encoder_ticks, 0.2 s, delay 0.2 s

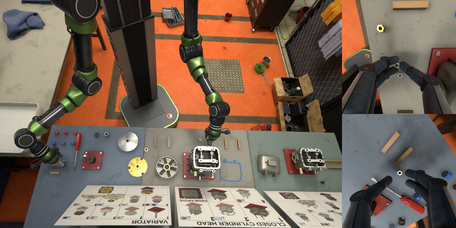R joints 67 11 82 40 -90 95, 324 -618 50, 0 0 -100, -94 -33 0, 25, tips 0 -22 145, 12 20 147, -12 20 147. L joints -7 10 82 21 -57 145, 582 124 38, 0 0 -100, 81 -58 0, 0, tips 0 9 145, 12 -9 146, -12 -8 146. Torso joints 712. Base. Camera 740 -253 1080, -34 23 -91, 48 88 4
2815,2177,2979,2504,1022,3125,25,0,-22,145,12,20,147,-12,20,147,1966,2162,2975,2290,1401,3701,0,0,9,145,12,-9,146,-12,-8,146,712,0,0,2048

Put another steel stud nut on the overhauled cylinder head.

2815,2177,2979,2504,1022,3125,26,0,-22,146,12,21,147,-12,21,147,1970,2123,3128,2281,1346,3729,0,0,2,143,12,-3,145,-12,-2,145,712,0,0,2048
